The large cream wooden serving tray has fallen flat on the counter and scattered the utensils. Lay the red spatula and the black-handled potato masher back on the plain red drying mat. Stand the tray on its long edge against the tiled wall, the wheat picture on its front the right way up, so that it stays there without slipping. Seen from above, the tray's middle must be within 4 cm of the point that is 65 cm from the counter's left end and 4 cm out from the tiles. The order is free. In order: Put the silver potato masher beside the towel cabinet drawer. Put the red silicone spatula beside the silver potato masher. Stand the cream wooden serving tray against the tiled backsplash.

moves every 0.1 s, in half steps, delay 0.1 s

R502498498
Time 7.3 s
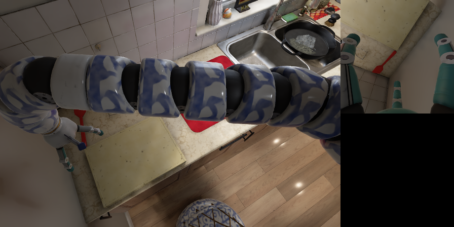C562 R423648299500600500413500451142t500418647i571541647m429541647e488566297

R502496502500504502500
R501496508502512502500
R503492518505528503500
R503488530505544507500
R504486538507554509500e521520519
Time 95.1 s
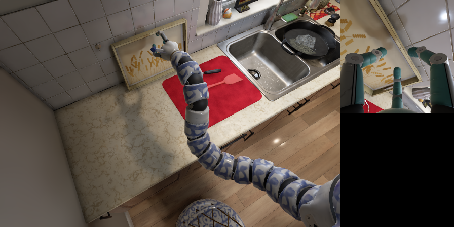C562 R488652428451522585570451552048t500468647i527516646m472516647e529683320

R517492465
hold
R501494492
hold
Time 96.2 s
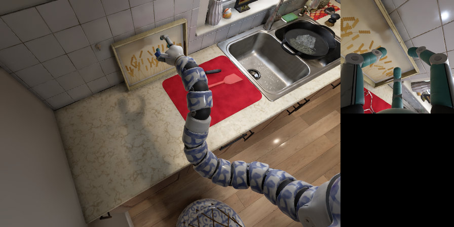C562 R493650419452522585570451552048t500468647i527516646m472516647e526682312

hold
hold
hold
hold
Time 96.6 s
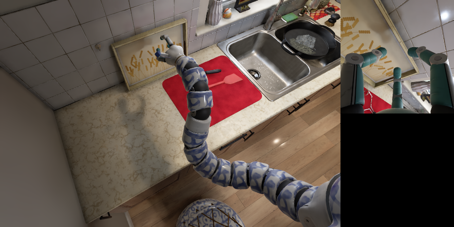C562 R493650419452522585570451552048t500468647i527516646m472516647e526681312

hold
hold
hold
hold
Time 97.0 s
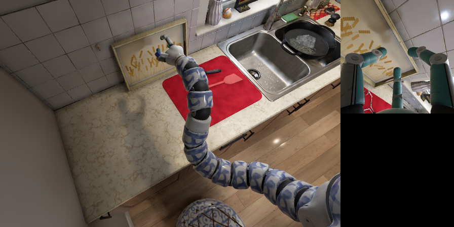C562 R494650419453522585570451552048t500468647i527516646m472516647e526681312

done
